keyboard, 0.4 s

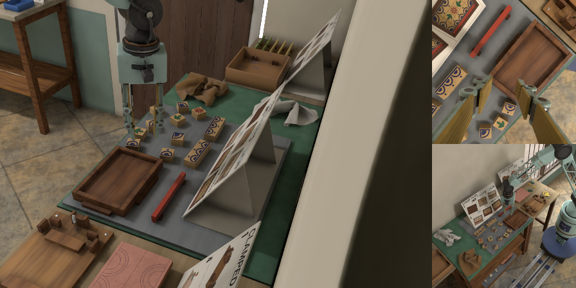R -155 651 885, -1 100 -3, -98 -1 -19, 52. Base. Camera 1645, 5 61 79, 100 -7 0

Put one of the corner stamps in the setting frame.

> a6 f43 w116 q5
